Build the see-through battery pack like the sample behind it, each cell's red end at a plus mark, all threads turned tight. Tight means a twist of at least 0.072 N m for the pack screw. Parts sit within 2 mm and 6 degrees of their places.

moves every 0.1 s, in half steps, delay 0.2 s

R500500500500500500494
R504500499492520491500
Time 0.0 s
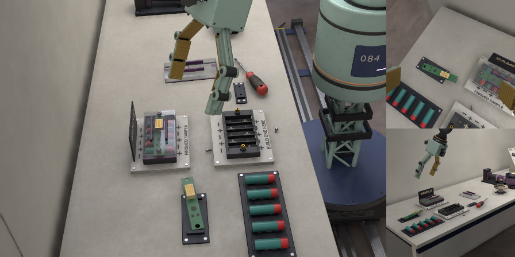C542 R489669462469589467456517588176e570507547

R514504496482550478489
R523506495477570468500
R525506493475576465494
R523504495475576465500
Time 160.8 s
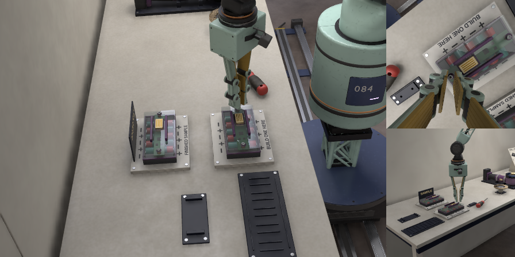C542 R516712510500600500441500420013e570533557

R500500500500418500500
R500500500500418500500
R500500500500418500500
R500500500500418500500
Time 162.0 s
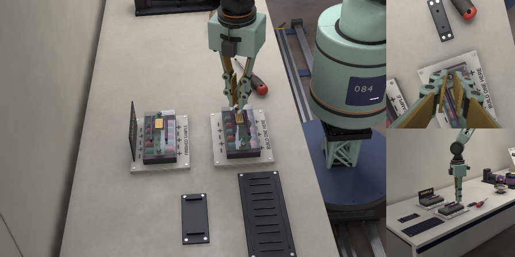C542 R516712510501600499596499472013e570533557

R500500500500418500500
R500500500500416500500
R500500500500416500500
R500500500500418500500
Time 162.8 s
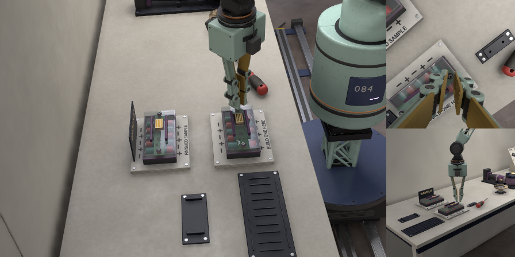C542 R516712510500600500558500581013e570533557

R500500500500418500500
R500500500500418500500
R500500500500418500500
R500500500500416500500
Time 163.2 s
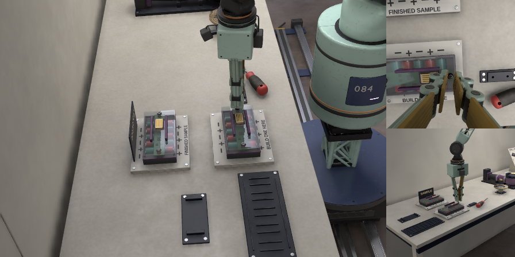C542 R516712510500600500501500600013e570534557

R500504500500428500500
R500514500500458500500
R500522500
R500516500
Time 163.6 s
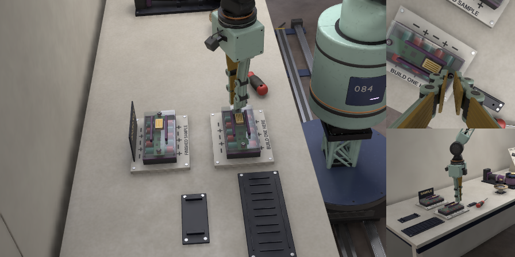C542 R516713510500600501453500588013e569534556

R500504500500502500487
R500500500
hold
hold
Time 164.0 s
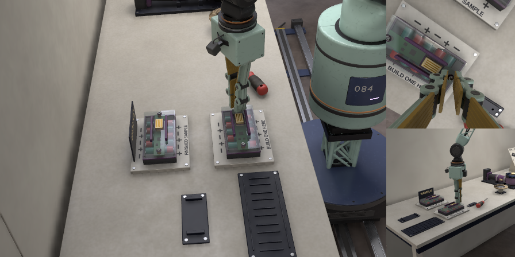C542 R516715510500600501453499588009e568535555

hold
hold
R500500500500534500500
R500500500500568500500
R500500500500582500500
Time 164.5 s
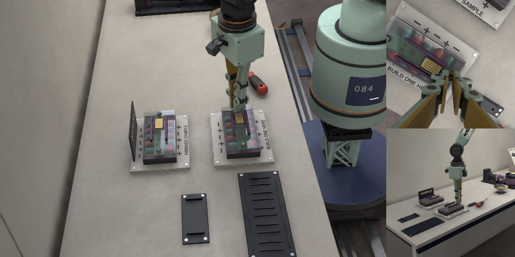C542 R516715510500600501455499589008e568535555

R500500500500582500500
R500500500500582500500
R500500500500584500500
R500500500500584500500
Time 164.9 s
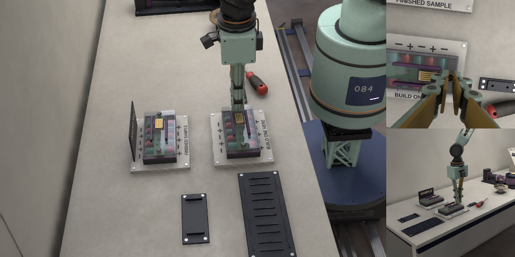C542 R516715510501600501514499599008e568535555

R500500500500582500500
R500500500500582500500
R500500500500582500500
R500500500500582500500
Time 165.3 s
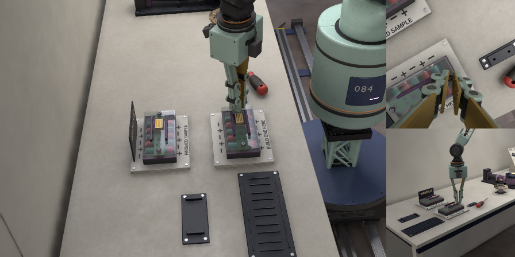C542 R516715510501600500563499578008e568535555

R500500500500582500500
R500500500500584500500
R500500500500584500500
R500500500500582500500
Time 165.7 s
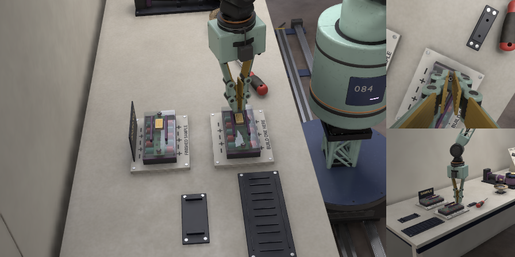C542 R516715510501600500598499519008e568535555

R500500500500582500500
R500500500500582500500
R500500500500584500500
R500500500500584500500
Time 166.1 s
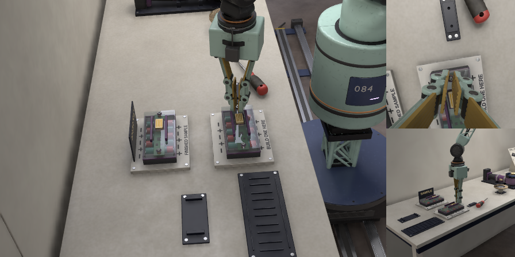C542 R516715510500600499591500459008e568535555

R500500500500582500500
R500500500500582500500
R500500500500582500500
R500500500500584500500
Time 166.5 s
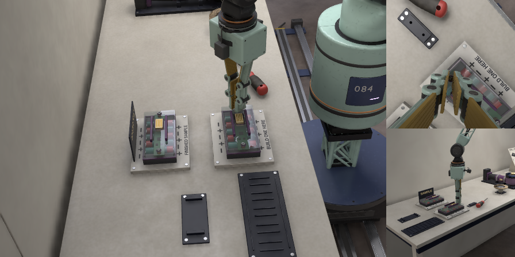C542 R516715510500600500551500414008e568535555

R500500500500582500500
R500500500500582500500
R500498500500582500500
R500498500500584500500
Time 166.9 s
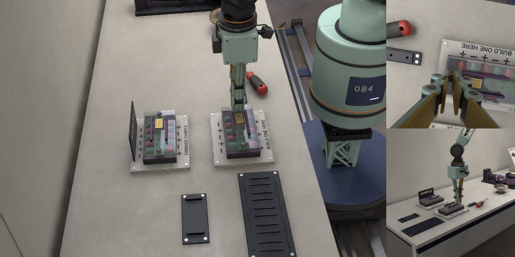C542 R516715510500600500492500400008e568535555

R500498500500584500500
R500498500499584502500
R500500500499582502500
R500500500500582500500
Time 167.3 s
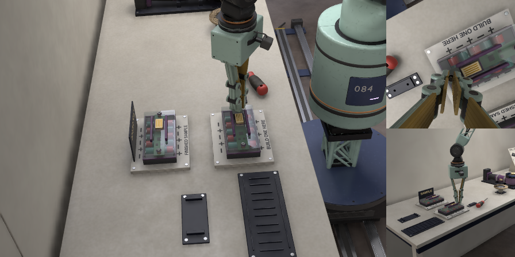C542 R516715510500600500435500424008e568535555

R500500500500584500500
R500500500500584500500
R500500500499582502500
R500500500498582499500
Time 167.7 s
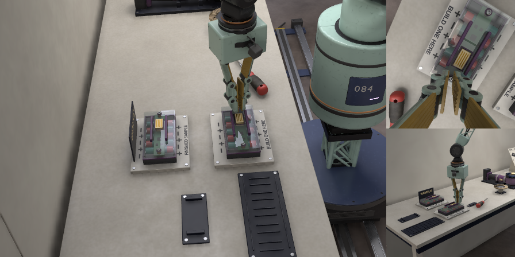C542 R516715510500600501403500476008e568535555

R500500500500582500500
R500500500500582500500
R500500500500570500500
R500500500500540500500
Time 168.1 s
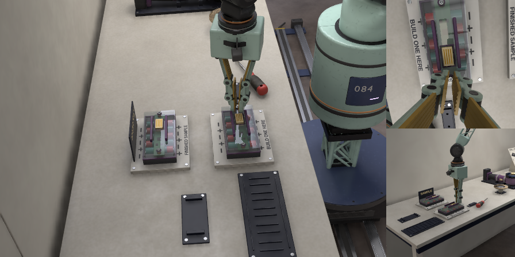C542 R516715510500600501407500536008e568535555

R500500500500512500510
R500500500500500500505
hold
hold
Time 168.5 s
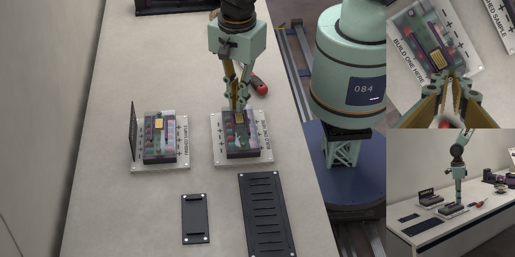C542 R516715510500600500418500558008e568535555

hold
R500500500
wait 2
R500488500
R500478500500494500500
R500482500500466500500
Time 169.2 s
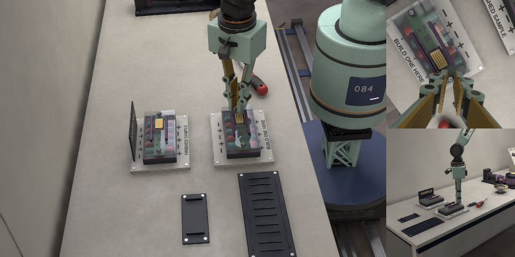C542 R516715510500600500418500558013e568535555

R500494500500436500500
R500502500500420500500
R500500500500416500500
R498500499500416500500
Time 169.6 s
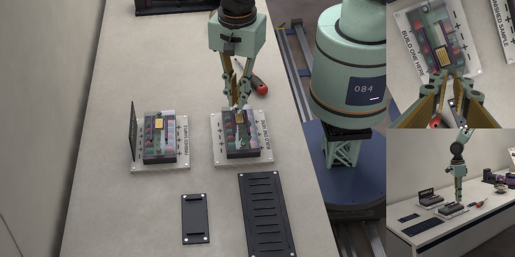C542 R516712510500600500404500529013e570533557

R500500500500416500500
R500500500500418500500
R500500500500418500500
R500500500500418500500
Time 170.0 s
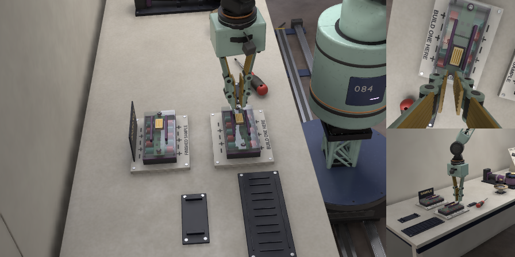C542 R516712510500600500405500468013e570533557

R500500500500418500500
R500500500500416500500
R500500500500416500500
R500500500500418500500
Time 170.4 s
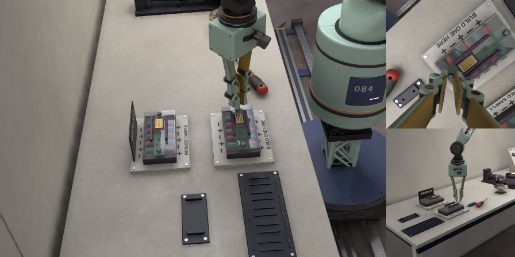C542 R516712510500600500441500419013e570533557

R500500500500418500500
R500500500500418500500
R500500500500418500500
R500500500500416500500
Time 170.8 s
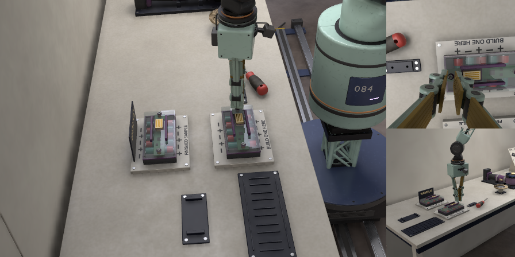C542 R516712510500600500499500400013e570533557

R500500500500416500500
R500500500500418500500
R500500500500418500500
R500500500500418500500
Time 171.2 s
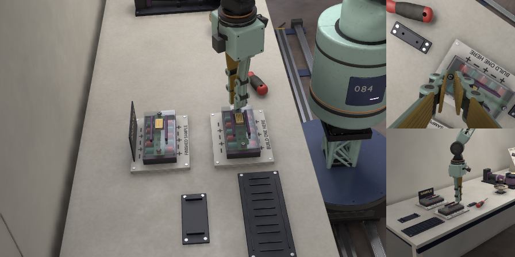C542 R516712510500600499551500414013e570533557

R500500500500418500500
R500500500500416500500
R500500500500416500500
R500500500500418500500
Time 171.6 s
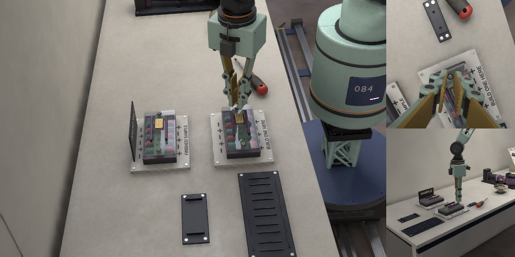C542 R516712510500600499594499466013e570533557

R500500500500418500500
R500500500500416500500
R500500500500416500500
R500500500500418500500
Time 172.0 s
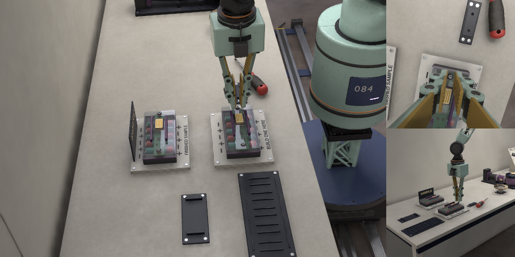C542 R516712510501600500596500527013e570533557

R500500500500418500500
R500500500500418500500
R500500500500418500500
R500500500500418500500
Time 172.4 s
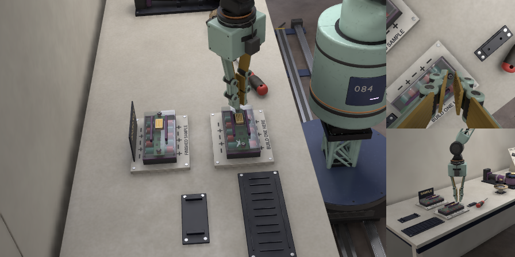C542 R516712510501600500569499573013e570534557

R500500500500416500500
R500500500500416500500
R500500500500418500500
R500508500500440500500
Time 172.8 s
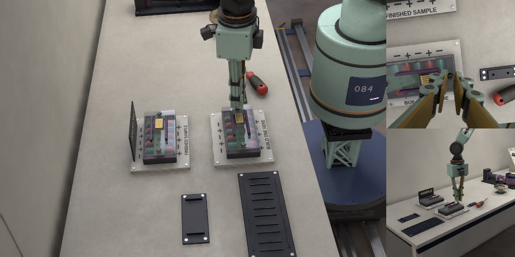C542 R516712510500600501506499600013e570534556

R500520500500472500500
R500520500
R500510500500500500487
hold
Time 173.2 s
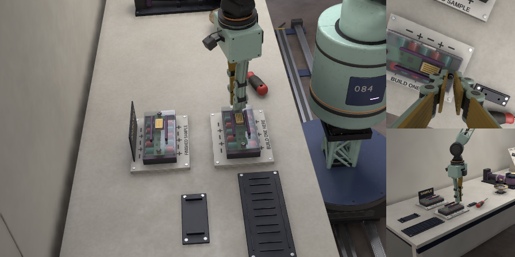C542 R516714510500600501471499596013e569534555

hold
hold
hold
hold
